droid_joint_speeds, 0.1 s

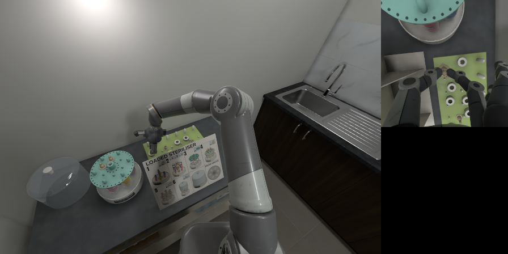R joints 1 53 46 88 -43 57 17, 580 374 176, -6 25 -97, 96 29 1, 9, tips 0 -17 176, 30 115 164, 0 15 178, -30 120 161. Torso joints 853. Base. Camera 22 155 905, 71 -1 -70, -2 -100 0

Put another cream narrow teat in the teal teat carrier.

[-0.12, -0.29, 0.06, -0.07, 0.11, 0.29, 0.10, 1.00, 0.000, 0.000, 0.000, 0.000, 0.000, 0.000, 0.000, 0.000, 0.000, 0.000, 0.000, 0.000, 0.000, 0.000, 0.000, 0.00]
